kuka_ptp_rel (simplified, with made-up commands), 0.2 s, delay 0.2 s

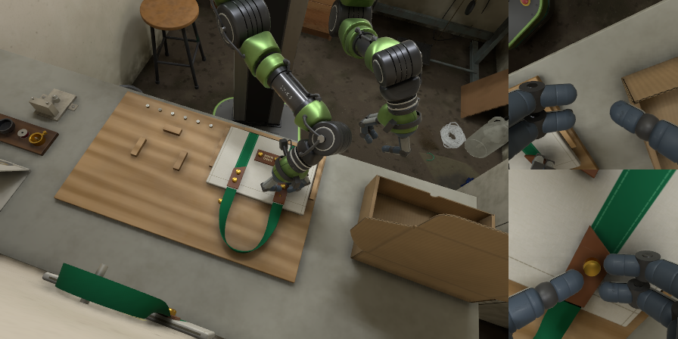R joints -38 34 54 -38 -99 -74, 565 70 36, 0 1 -100, -34 94 1, 13, tips 0 -16 129, 12 17 130, -12 11 129. L joints 4 -3 122 -25 -88 -145, 468 296 141, 0 0 -100, 70 71 -1, 25, tips 0 22 130, 12 -21 131, -12 -21 131. Torso joints 664. Base. Camera 913 -41 800, -46 3 -89, -6 100 7

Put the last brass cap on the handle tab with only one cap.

R: PTP_REL {A1 0.02, A2 -0.07, A3 0.45, A4 -0.04, A5 -0.29, A6 -0.25}
R: GRIP(21.1)
L: PTP_REL {A1 -0.34, A2 -0.10, A3 -0.02, A4 -0.08, A5 0.28, A6 0.20}
L: GRIP(20.3)
L: SET_thumb({thumb_x 0.0, thumb_y 1.0, thumb_z 1.0})
L: SET_index({index_x 0.0, index_y 1.2, index_z 0.6})
L: SET_middle({middle_x 0.0, middle_y 1.2, middle_z 0.6})
